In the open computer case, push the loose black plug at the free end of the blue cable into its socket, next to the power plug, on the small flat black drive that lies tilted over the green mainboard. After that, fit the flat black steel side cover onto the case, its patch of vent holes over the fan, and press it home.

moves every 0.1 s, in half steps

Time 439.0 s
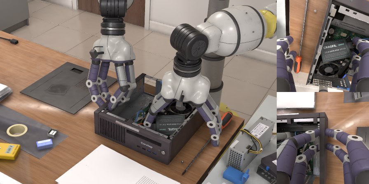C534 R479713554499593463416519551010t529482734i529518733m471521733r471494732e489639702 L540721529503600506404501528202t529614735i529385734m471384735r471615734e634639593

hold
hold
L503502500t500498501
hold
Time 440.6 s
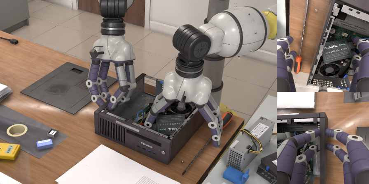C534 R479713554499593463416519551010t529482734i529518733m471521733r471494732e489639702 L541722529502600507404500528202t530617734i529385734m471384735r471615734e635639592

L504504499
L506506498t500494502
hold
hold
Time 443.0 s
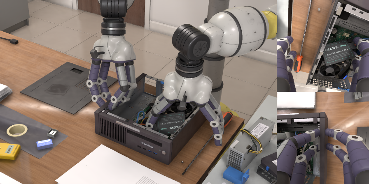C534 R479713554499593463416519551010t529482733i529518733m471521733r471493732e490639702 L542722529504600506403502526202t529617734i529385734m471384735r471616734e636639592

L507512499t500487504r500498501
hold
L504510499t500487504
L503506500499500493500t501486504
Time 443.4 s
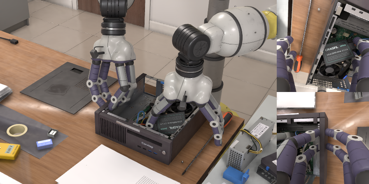C534 R480713554499593463416519551010t529482733i529518733m471521733r471493732e490639702 L542722529503600506403502526202t529616734i529385734m471384735r471616735e636639592

L501506502
L501504502501498494500r500499500
L498502501
L499500498499500496500t500492503
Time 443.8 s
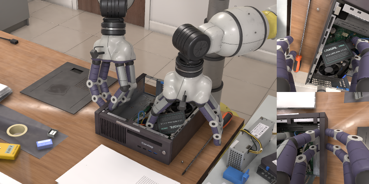C534 R480713554499593463416519551010t529482733i529518733m471521733r471493732e489639702 L541722530503600506403501525201t530612736i529385734m471384735r471613735e635639592

L499500498499502496500r500501499
L497498497500502497500t500495502r500502499
L497498497t499496502
L497498497500502497500t499498501r500503499
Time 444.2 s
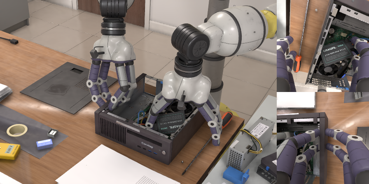C534 R479713554499593463416519551010t529482733i529518732m471521733r471493732e489639702 L540721529503600507404501527199t530610737i529385734m471384735r471613735e634639593

L497498500t500499500
L496496498499502498500t500499500
L497496497t500500499r500501500
L497496497499502498500t500501499
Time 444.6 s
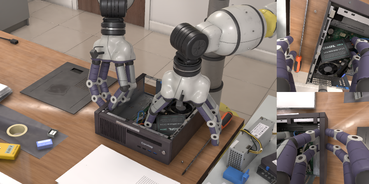C534 R479713554499593463416519551010t529482733i529518733m471521733r471493732e489639702 L539720529503600507404501528201t529611736i529385734m471384735r471616734e632638593

L497498500499504498500t500501499
L496496498499504498500t500501500r500499500
L496496498499504498500t500502500
L496496498500504500500
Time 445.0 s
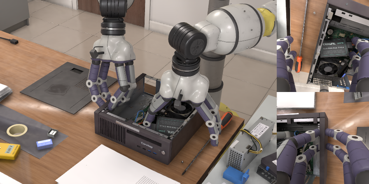C534 R479713554499593463416519551010t529482733i529518733m471521733r471493732e489639702 L539720528504600506405502531202t530613736i529385734m471384735r471615735e630637594

L497498497500504500500t500502499
L497498497500504500500t500502499
L496496498500504500500t500502499
L496496498500504500500t500502499
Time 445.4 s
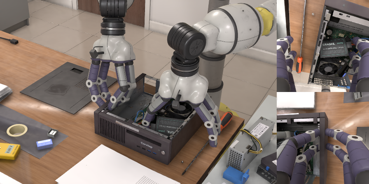C534 R479713554499593463416519551010t529482733i529518733m471521733r471493732e489639702 L538719528504600507406501534202t530615735i529385734m471384735r471615734e628636594

L497498497
hold
hold
Lt500499501
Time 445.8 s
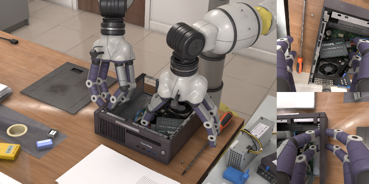C534 R479713554499593463416519551010t529482733i529518733m471521733r471494732e489639702 L538719527504600507406501534202t530616734i529385734m471384735r471615734e627636595

hold
hold
L500502500
L502502499
L503502497
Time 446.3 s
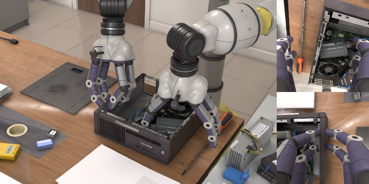C534 R479713554499593463416519551010t529482733i529518733m471521733r471494732e489639702 L538719527504600507406501535202t530615735i529385734m471384735r471615734e627636595

L503502497
L503504497
L503504497
L504504499
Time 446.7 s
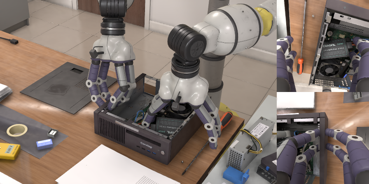C534 R479713554499593463416519551010t529482733i529518733m471521733r471494732e489639702 L538720526504600507406501535202t530616735i529385734m471384735r471615734e628636595

L506502501t500499500
L503502500499500498500
hold
hold
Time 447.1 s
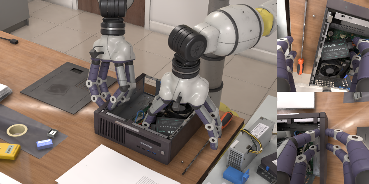C534 R479713554499593463416519551010t529482733i529518733m471521733r471494732e489639702 L539721526504600506406501534202t530616734i529385734m471384735r471615734e628637594

hold
L503500500t500498500
L504500502
L506500501
L506500501t499497501
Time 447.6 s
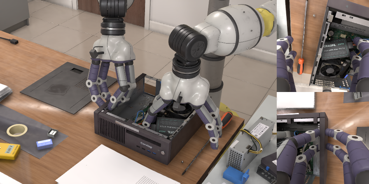C534 R479713554499593463416519551010t529482733i529518733m471521733r471493732e489639702 L539721526504600506406501534202t530617733i529385734m471384735r471615734e629637594

L506500501
L506500501
Lt500496502
Lt500495502
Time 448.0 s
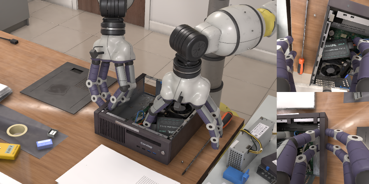C534 R479713554499593463416519551010t529482733i529518733m471521733r471493732e489639702 L540720526504600506406501534202t529617734i529385734m471384735r471615734e630637594

hold
Lt500495502
Lt500494502
hold
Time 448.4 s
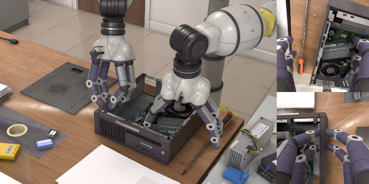C534 R479713554499593463416519551010t529482733i529518733m471521733r471493732e489639702 L540720526504600506406501534202t530616734i529385734m471384735r471615734e630637594

L504502499
L506502498500500497500
L509504498499498496500t499494502
hold
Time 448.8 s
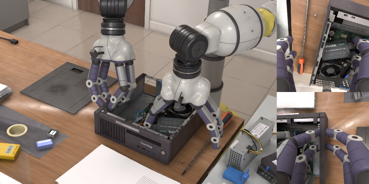C534 R479713554499593463416519551010t529482733i529518733m471521733r471493732e489639702 L540721526504600506406502534202t529617734i529385734m471384735r471615734e630637594

hold
Lt500493503
Lt500492503
hold
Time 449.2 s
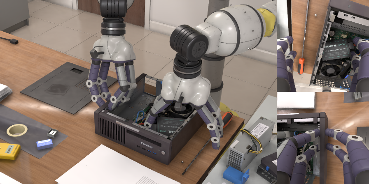C534 R479713554499593463416519551010t529482733i529518733m471521733r471493732e489639702 L540721526504600506406502534202t529617734i529385734m471384735r471615734e630637594

hold
Lt500492503
L507504499t500491503
L508504501499498496500
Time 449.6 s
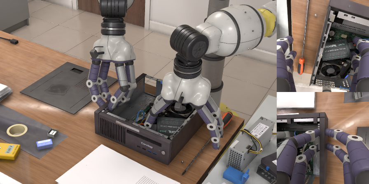C534 R479713554499593463416519551010t529482733i529518733m471521733r471493733e489639702 L540721526504600506406502534202t529616735i529385734m471384735r471615734e630637593

L510506499498498494500
L511506501499498493500
L511508501499498493500t500490503
L510508499
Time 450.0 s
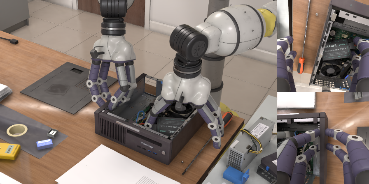C534 R479713554499593463416519551010t529482733i529518733m471521733r471493733e490639702 L541721527505600505405503532202t530618734i529385734m471384735r471615734e631637593

Lt500489503
Lt500488503
hold
Lt500487504
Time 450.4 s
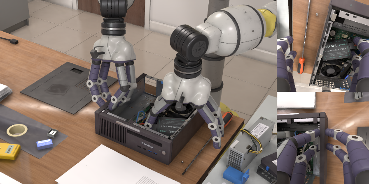C534 R480713554499593463416519551010t529482733i529518732m471521733r471493733e490639702 L541721527505600505405503532202t530617734i529385734m471384735r471615734e631637593

L510506499
L510506499499498493500t499487504
L513508500t499486504
L513508500498498491500t499486505
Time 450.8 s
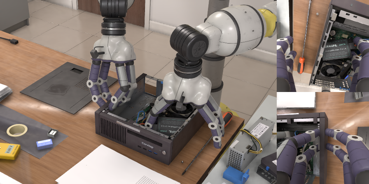C534 R480713554499593463416519551010t529482733i529518732m471521733r471493733e490639702 L541721527505600505405503532202t530618733i529385734m471384735r471615734e632637593

L514510501t499485505
hold
Lt500483505
hold
